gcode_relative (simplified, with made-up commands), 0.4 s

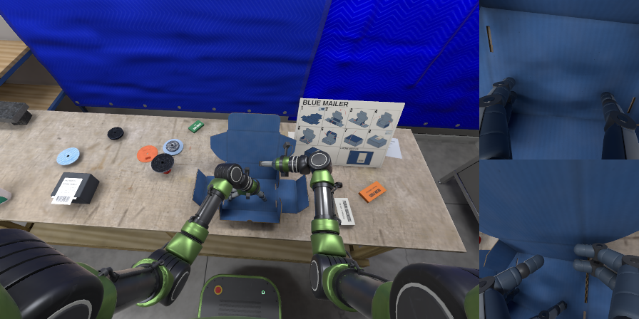R 589 -99 996, 45 39 -80, 19 -92 -34, 39, tips 0 -29 129, 12 28 131, -12 26 130. L 468 -10 916, 5 1 -100, 0 -100 -1, 126, tips 0 75 146, 12 -74 147, -12 -74 147. Base. Head 3 57. Camera 97 4 1793, 54 3 -84, 5 -100 0

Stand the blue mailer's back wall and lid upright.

T1 G91 G1 X-31.9 Y-0.6 Z-7.6 A0.2 B-2.8 C0.1 S39.8
T1 M100 (middle) 0.0 1.3 0.6
T2 G91 G1 X-0.4 Y0.0 Z0.2 A0.0 B0.0 C0.0 S125.5
